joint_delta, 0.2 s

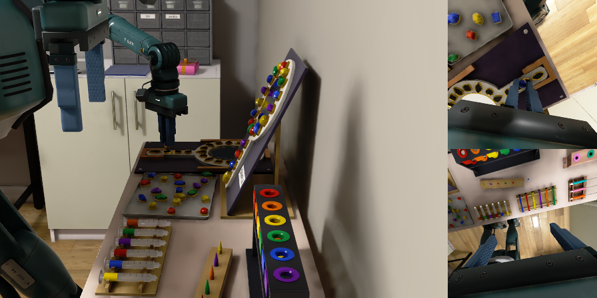R joints 134 72 -98 124 -58 110 -123, 301 -294 1122, 0 0 -100, 0 -100 0, 110. L joints 87 82 -103 127 -100 77 -90, 330 335 854, 0 0 -100, -70 72 -1, 15. Torso joints 364. Base. Camera 458 -885 1290, 1 94 -35, 100 -1 1

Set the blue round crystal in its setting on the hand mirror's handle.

L493520499494498491488486 B500500500
